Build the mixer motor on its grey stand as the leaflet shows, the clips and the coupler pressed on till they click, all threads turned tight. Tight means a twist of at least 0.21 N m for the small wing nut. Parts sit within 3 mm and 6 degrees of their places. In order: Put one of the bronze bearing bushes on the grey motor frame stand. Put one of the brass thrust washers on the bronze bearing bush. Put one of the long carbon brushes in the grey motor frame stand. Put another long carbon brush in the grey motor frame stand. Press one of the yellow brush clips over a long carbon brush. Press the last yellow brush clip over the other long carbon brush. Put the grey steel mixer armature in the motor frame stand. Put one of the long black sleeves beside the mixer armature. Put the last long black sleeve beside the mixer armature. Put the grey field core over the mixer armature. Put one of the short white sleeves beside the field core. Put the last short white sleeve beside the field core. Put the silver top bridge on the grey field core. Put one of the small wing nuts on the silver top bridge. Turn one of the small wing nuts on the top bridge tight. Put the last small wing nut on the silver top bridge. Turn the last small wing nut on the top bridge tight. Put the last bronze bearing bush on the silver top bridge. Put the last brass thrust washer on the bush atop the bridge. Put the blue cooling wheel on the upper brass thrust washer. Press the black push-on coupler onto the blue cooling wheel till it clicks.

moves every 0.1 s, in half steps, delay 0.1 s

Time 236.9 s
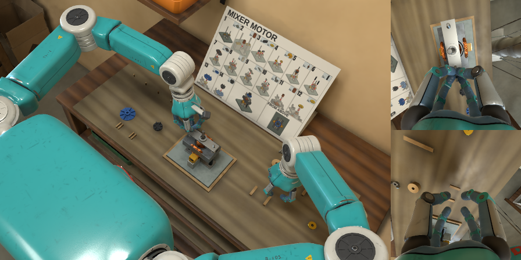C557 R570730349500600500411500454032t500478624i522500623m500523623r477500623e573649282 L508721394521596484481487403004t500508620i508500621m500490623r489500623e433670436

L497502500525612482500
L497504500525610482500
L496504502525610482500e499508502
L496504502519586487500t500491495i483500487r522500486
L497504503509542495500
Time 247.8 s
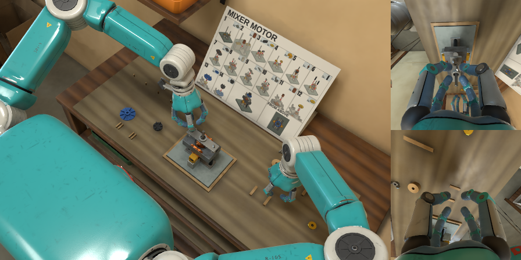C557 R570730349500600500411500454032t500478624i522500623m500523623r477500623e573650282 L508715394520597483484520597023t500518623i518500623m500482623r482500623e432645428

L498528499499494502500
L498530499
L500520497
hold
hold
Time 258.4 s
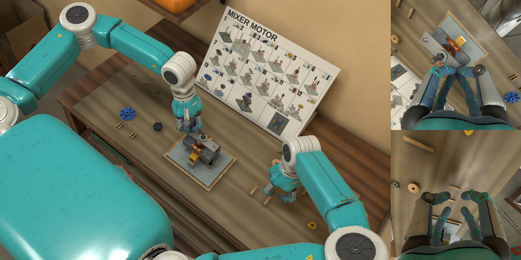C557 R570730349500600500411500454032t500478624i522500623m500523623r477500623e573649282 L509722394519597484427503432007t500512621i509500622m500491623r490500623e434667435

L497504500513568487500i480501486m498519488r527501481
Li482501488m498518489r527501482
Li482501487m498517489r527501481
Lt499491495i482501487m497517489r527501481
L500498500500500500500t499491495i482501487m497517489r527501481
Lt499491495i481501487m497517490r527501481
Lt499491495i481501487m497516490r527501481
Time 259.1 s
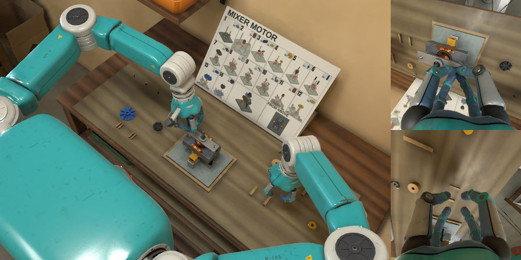C557 R569730349500600500411500454032t500478624i522500623m500523623r477500623e573649282 L509721394520597484407514467005t500511621i508500622m500492623r490500623e434669435

Lt499491495i481501487m496516491r527501481
L498498499500500500500t499491495i481501487m496516491r527501481
Lt499491495i481501487m496515491r527501480
Lt499491495i481502487m496515491r528501480
Lt499491495i481502487m496515491r528501480
Lt499491495i482502488m498514491r527501481
L498500499t500496498i491501495m498507496r514501492
L497504500497498500500t500501500i501500500m500499500r500500501
L497490500t500502500i502500500m500498500r498500500
L497464500499498502500t500503500i503500500m500497500r497500500
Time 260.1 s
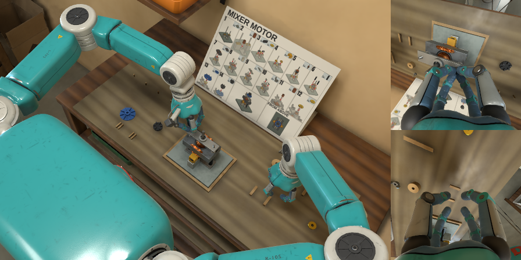C557 R569730349500600500411500454032t500478624i522500623m500523623r477500623e573649282 L509721394520597484407514466006t500512621i509500622m500492623r490500623e434669435

L500456500493470505500t500503500i504500500m500496500r497500499
L500472497484426513500t500505500i507500500m500491500r493500500
L498492499478398518500t500503501i507500501
L498498499476390519500
L498498499476388519500t500501501e498480496
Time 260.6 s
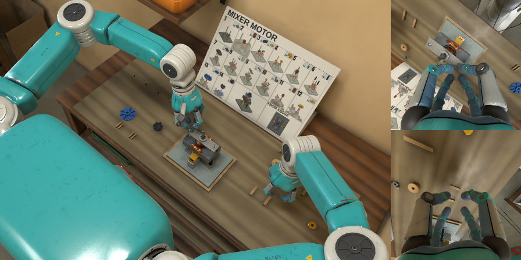C557 R569730349500600500411500454032t500478624i522500623m500523623r477500623e573649282 L509715394520597483431502428019t500518622i515500622m500485623r484500623e433664435

L500496497476386519500
L497496497476386519500i501500500
L498498499476388519500
L498498499476388519500
L500496497476388519500
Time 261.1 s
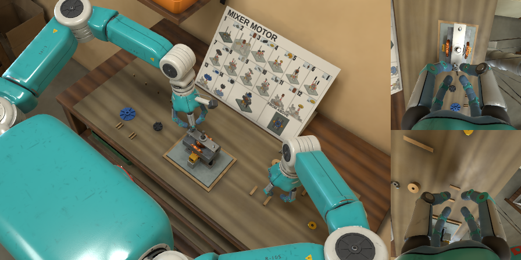C557 R569730349500600500411500454032t500478624i522500623m500523623r477500623e573649282 L508715394520597483529478407023t500518623i518500623m500482623r482500623e433660434

L498496499476388519500e499472492
L498498499476388519500
L498498499476388519500
L498498499476388519500
L498496499478388521500
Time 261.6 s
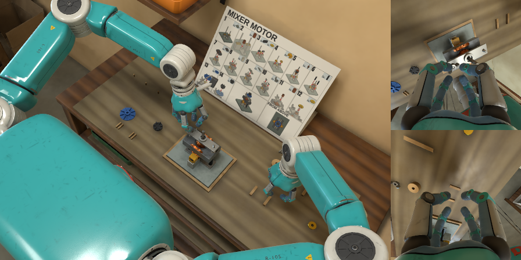C557 R569730349500600500411500454032t500478624i522500623m500523623r477500623e573649282 L508715394520597483596477484023t500518623i518500623m500482623r482500623e432654432

L498496499478386521500
L500498497476388519500
L498498499476388519500e500470484
L498498499476388519500
L500496497476388519500
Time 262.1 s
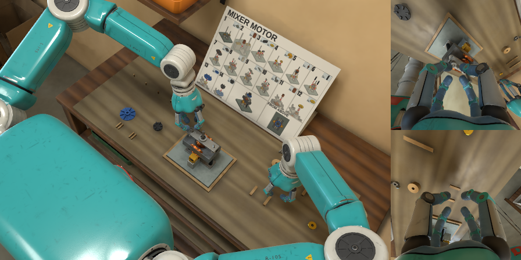C557 R570730349500600500411500454032t500478624i522500623m500523623r477500623e573649282 L508716394520597483562501579023t500518623i518500623m500482623r482500623e433647429

L500498497476388519500
L498498499476388519500
L498504499483416514500
L498516499492460506500
L498528499
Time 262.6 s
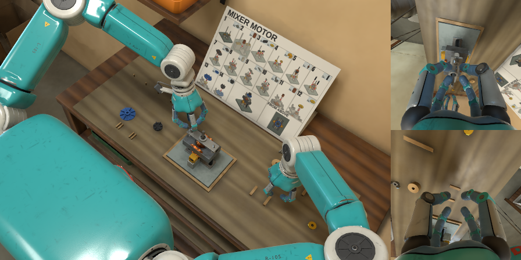C557 R570730349500600500411500454032t500478624i522500623m500523623r477500623e573649282 L508716394520597483470522593023t500518623i518500623m500482623r482500623e433640424

L498532499
L500522497
L498508499
L498500499
hold
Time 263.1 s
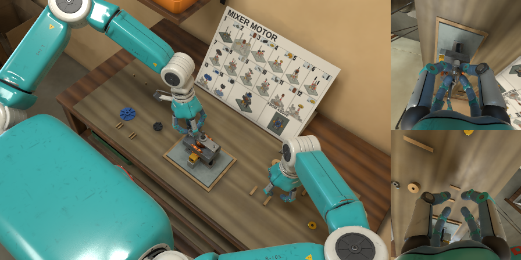C557 R570730349500600500411500454032t500478624i522500623m500523623r477500623e573649282 L508722394520597483466523591023t500518623i519500623m500482623r482500623e435642424

Lm500501500r501500499
L498498499507530495500t500496500i496500500m500505500r506500499
L498496499516574487500r505500500
L500498500522602482500t500496500i495500500m500505500
L500498500524610481500t500501500i501500500m500505500r499500500
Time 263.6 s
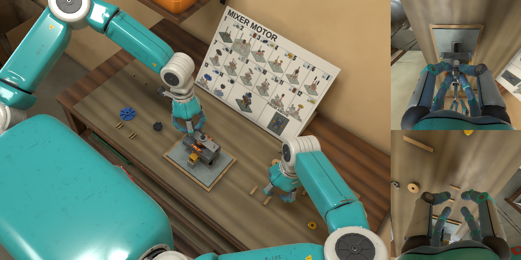C557 R569730349500600500411500454032t500478624i522500623m500523623r477500623e573649282 L508722394520597483501517599017t500516623i517500624m500485623r484500624e435644426

L500498497524612481500m500505500
L498498499524612481500t500496498i492500496m500507496r508500496e499526514
L498498499524612481500t500489495i482500492m500514491r517500492
L498498499525612479500t500484491i475500486m500521485r524500486
L500496500525612479500t500487493i480500488r523500486
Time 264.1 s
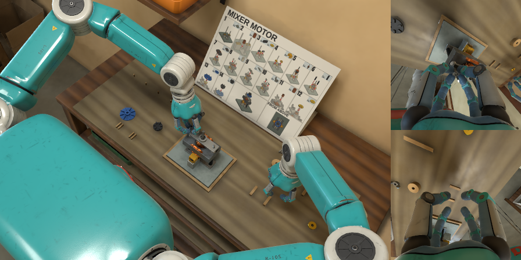C557 R569730349500600500411500454032t500478624i522500623m500523623r477500623e573649282 L508722394519597484586491550009t500512621i514500622m500489622r487500623e434652430

L503496500524614481500i478500487m500518489r522500487
L504498498524614481500i481500489m500514492e498522509
L501498498522614479500i486500492m500516491r521500487
L501500498522612479500m500516490
L501500498522612479500
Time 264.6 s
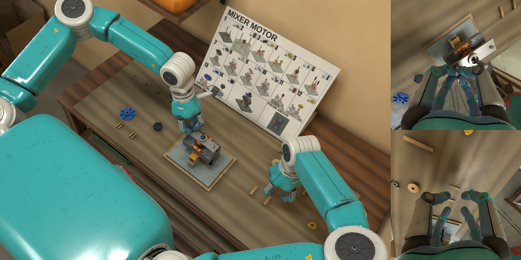C557 R569730349500600500411500454032t500478624i522500623m500523623r477500623e573649282 L508722394520597484582475449007t500511621i509500620m500491621r488500622e433658433

L500500497524612481500e498516506
L501500498524612481500i485500490m500518488
L500500500524612481500
L500502500524612481500
L498502499524612481500
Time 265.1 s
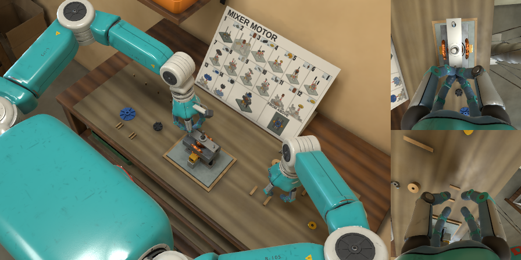C557 R569730349500600500411500454032t500478624i522500623m500523623r477500623e573649282 L508722394520597483492485401003t500508620i509500620m500491621r489500622e433663434

L498502499524612481500e500514503
L498502499524612481500
L500502500524612481500
L500504500519584487500
L498504499511540493500t500492496i490500494m500516489
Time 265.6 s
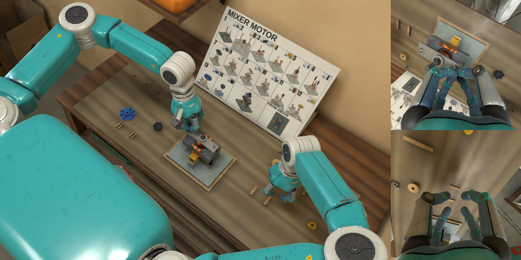C557 R569730349500600500411500454032t500478624i522500623m500523623r477500623e573649282 L508722394520596483411510455003t500508619i504500617m500492621r489500622e433667435

hold
hold
L498498499500500500500
hold
hold
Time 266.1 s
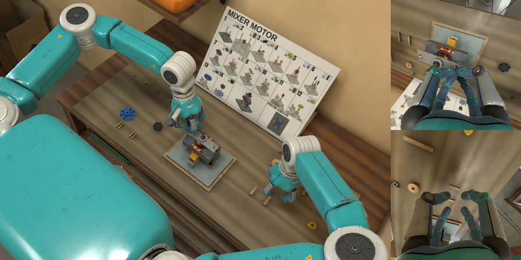C557 R570730349500600500411500454032t500478624i522500623m500523623r477500623e573649282 L508721394519597483407512464003t500508619i502500617m500491621r489500622e434668435

hold
L500502500501498498500i493500495
L498500499500496500500t500496498i497500498m500512493r515500491
L497478500t500504501i507500503m500500499r503500497
L497454500499490502500t500510503i516500506m500491502r494500500
L498452499491452505500t500510503i516500506m500490502r492500500
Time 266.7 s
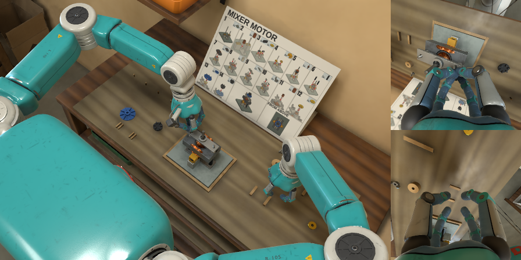C557 R570730349500600500411500454032t500478624i522500623m500523623r477500623e573650282 L508721394519597483408511463005t500509620i503500617m500491621r489500623e434667435

L498480496481412513500r491500502
L500498497478392518500m500496501r495500501
L500498500476388519500
L498496499476388519500e499478494
L498496499476388519500
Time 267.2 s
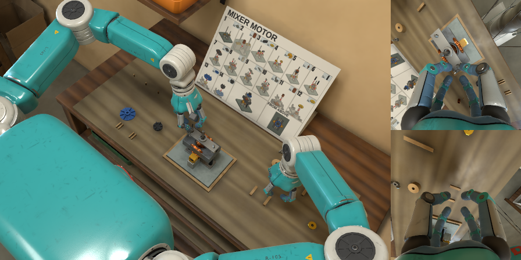C557 R570730349500600500411500454032t500478624i522500623m500523623r477500623e573649282 L508716394520597483458493409024t500519623i518500623m500482623r481500623e433662434

L498496499476386519500
L498498499476386519500
L498498499476388519500e499474492
L500496497476388519500
L500496497476388519500
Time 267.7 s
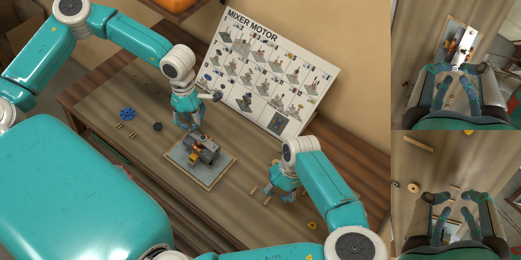C557 R570730349500600500411500454032t500478624i522500623m500523623r477500623e573650282 L508716394520597483558475423024t500519623i519500623m500482623r481500623e432656433

L498498499476388519500
L498498499476388519500
L498496499476388519500
L498498499476386519500e499468486
L498498499478386521500
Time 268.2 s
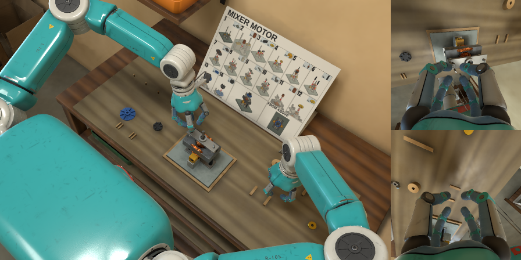C557 R570730349500600500411500454032t500478624i522500623m500523623r477500623e573649282 L508715394520597483597483517024t500519623i519500623m500482623r481500623e432650430

L500496497476388519500
L500496497476388519500
L498498499476388519500
L498498499476388519500
L498498499476388519500
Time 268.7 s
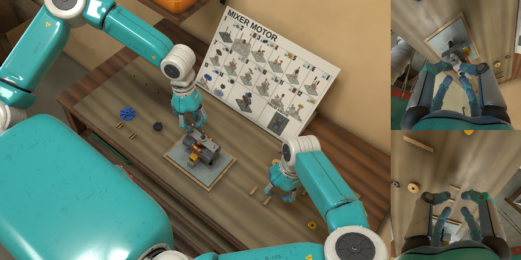C557 R570730349500600500411500454032t500478624i522500623m500523623r477500623e573649282 L508715394520597484534509594024t500519623i519500623m500482623r481500623e433642426

L500500497478396518500
L500510497485434511500
L498520499496476505500
L497528500
L498530499500500500500
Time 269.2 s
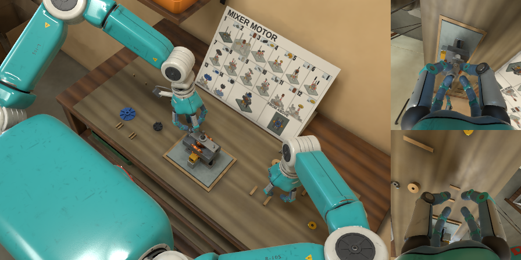C557 R570730349500600500411500454032t500478624i522500623m500523623r477500623e573649282 L509718394520597483463523590024t500519623i519500623m500482623r481500623e434637422

L500518497
hold
L498498499
hold
Lt500496500i496500500m500504500r503500500
Li495500500r504500500
Lt500495500m500505500r504500500
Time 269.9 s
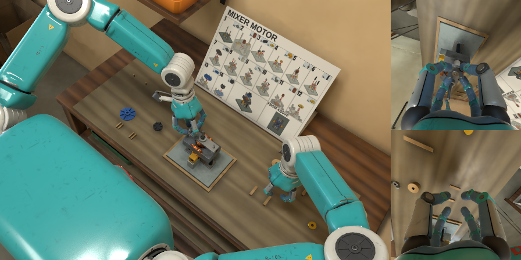C557 R570730349500600500411500454032t500478624i522500623m500523623r477500623e573649282 L508723394520597483463523590023t500519623i518500623m500482623r482500623e436639422

Lt500495500i494500500m500505500r505500500
Lt500495500i499500499m500505500r505500500
Lt500495500i499500499m500505500r505500500
Lt500499499i496500498m500502499r501500499
Lt500490494i481500491m500516491r514500492
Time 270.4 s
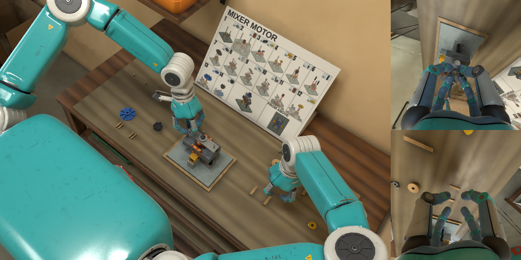C557 R569730349500600500411500454032t500478624i522500623m500523623r477500623e573649282 L508722394520597483463523590013t500513624i517500624m500487624r487500624e435639422

Lt500481487i469500480m500529479r527500481
Lt500474481i462500470m500535470r534500472
Lm500534471
Lr530500476
hold
hold
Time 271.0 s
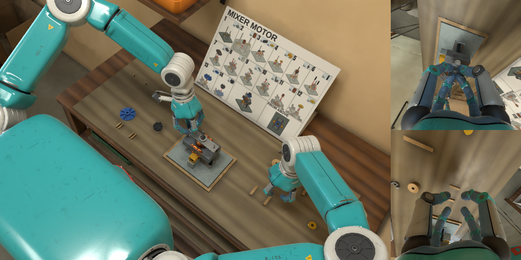C557 R569730349500600500411500454032t500478624i522500623m500523623r477500623e573649282 L508722394520597484462523590009t500513623i516500624m500491622r491500621e436639422

L500500500509544492500
L499502502518586484500
L502502504521604481500m500529474r531500475
L505504504520602482500i471500475r531500473e498528519
L505504504517578486500t500480486r531500473
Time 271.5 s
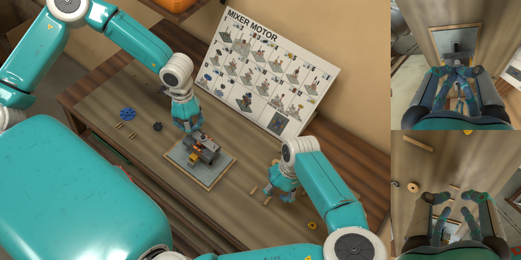C557 R569730349501600500411500454032t500478624i522500623m500523623r477500623e573649282 L508722393520597484510515598001t500508620i508500621m500494621r490500622e435643425

L504502501513552490500
L504502501508538494500
L504502501508536494500
L504502501506534492500
L506502499509538492500
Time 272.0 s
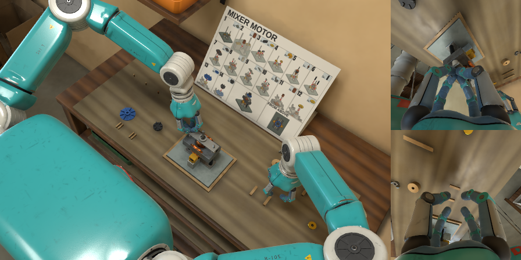C557 R569730349500600500411500454032t500478624i522500623m500523623r477500623e573649282 L508722394519597484558503582002t500509621i508500621m500493620r490500622e434646427

L506502499513562487500
L506502499520590482500
L506502499521602481500
L504502498522604479500
L504502498522604479500
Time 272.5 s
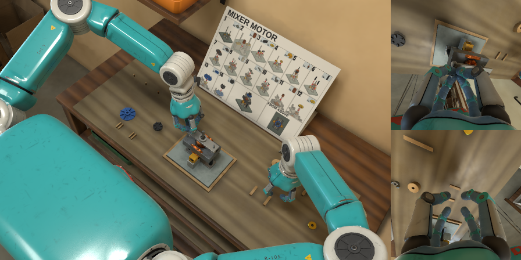C557 R569730349500600500411500454032t500478624i522500623m500523623r477500623e573649282 L508722394519597483594487531002t500509621i509500621m500493620r490500622e434651430

L503502497524604481500
L503504497524604481500e503520505
L503504497524606481500
L503504497524606481500
L503504497521604481500t500489491m500528477r529500475
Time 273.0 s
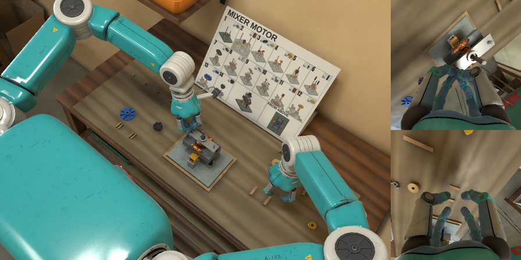C557 R569730349500600500411500454032t500478624i522500623m500523623r477500623e573649282 L508722394519597484575475439000t500501617i509500621m500493620r491500621e433657433

L505502497521604481500
L505502497520598482500i469500474r528500477e503516503
L505502494513564487500
L504502493505526494500
Lm500527476
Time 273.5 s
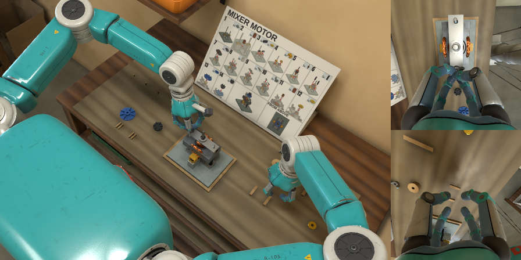C557 R569730349500600500411500454032t500478624i522500623m500523623r477500623e573650282 L508722395520597484503483402000t500500616i510500622m500494620r492500620e433661434

hold
L505500491501508498500
L505500491505528497500
L505500491509548492500
L505500491512558489500
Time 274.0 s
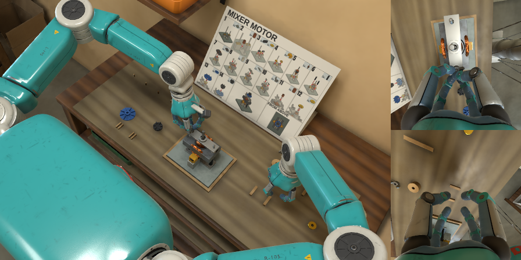C557 R569730349500600500411500454032t500478624i522500623m500523623r477500623e573650282 L508722395520597484493485401000t500500616i511500622m500494620r492500620e433662434

L502500491512558489500
L503500490508540494500i468500473
hold
hold
hold
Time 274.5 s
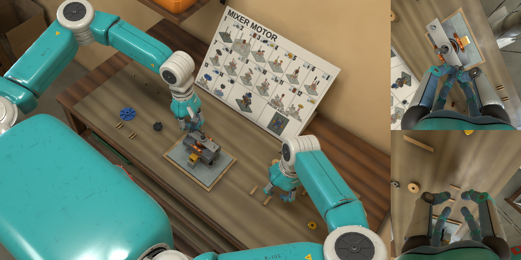C557 R569730349500600500411500454032t500478624i522500623m500523623r477500623e573650282 L508722395520597484458494410000t500500616i511500622m500494620r493500620e433664435

L502500488508538494500
L502500488513566490500
L500500487509552492500
Lm500526477
Li466500472
